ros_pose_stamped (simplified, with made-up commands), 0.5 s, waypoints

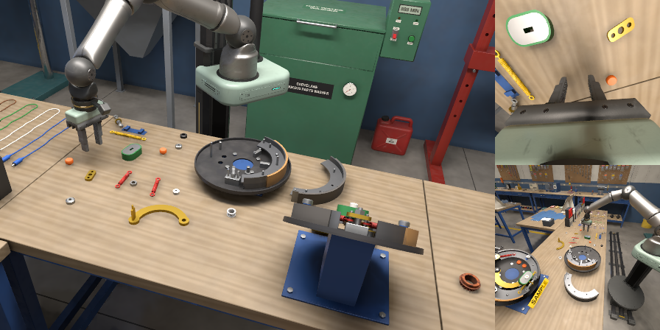R 176 -617 840, 0 0 -100, 39 -92 0, 40. Base. Camera 1275 -892 1507, -65 51 -56, 58 81 7
pose: {position: {x: 0.1764, y: -0.6174, z: 0.8400}, orientation: {x: 0.980, y: 0.200, z: 0.001, w: 0.002}}
gripper: {position: 0.0403}
base: {forward: 0.0000, left: 0.0000, turn_left: 0.000}

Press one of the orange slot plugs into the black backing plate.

pose: {position: {x: 0.1863, y: -0.6697, z: 0.8398}, orientation: {x: 0.997, y: 0.080, z: 0.001, w: 0.001}}
base: {forward: 0.0001, left: 0.0001, turn_left: 0.000}
